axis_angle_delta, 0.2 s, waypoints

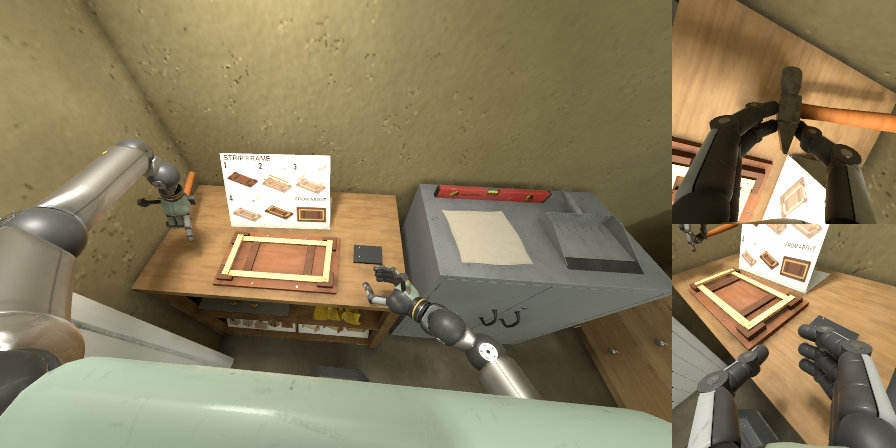R 427 -85 118, 63 65 -43, 72 -69 0, 34, tips 0 -27 145, 23 25 146, 0 24 146, -23 25 147. L 597 594 138, 8 30 -95, 93 31 17, 14, tips 0 18 144, 23 -14 147, 0 -14 146, -23 -78 145. Base. Head 5 52. Camera 130 8 766, 62 5 -79, 8 -100 0

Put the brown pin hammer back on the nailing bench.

right position: 0.0 0.0 0.0; rotation: 0.93 -0.32 0.18 0.1; gripper: 3.4; thumb: 0.0 0.0 0.0; index: 0.0 -0.1 0.0; middle: 0.0 -0.1 0.0; ring: 0.0 0.0 0.0
left position: -2.9 3.3 -4.6; rotation: 0.60 0.47 -0.65 16.1; gripper: 0.0; thumb: 0.0 -2.2 -1.0; index: 0.0 1.7 -0.7; middle: 0.0 1.6 -0.6; ring: 0.0 0.0 0.0
base: 0.0 0.0 0.0
head: 0.3 -0.1
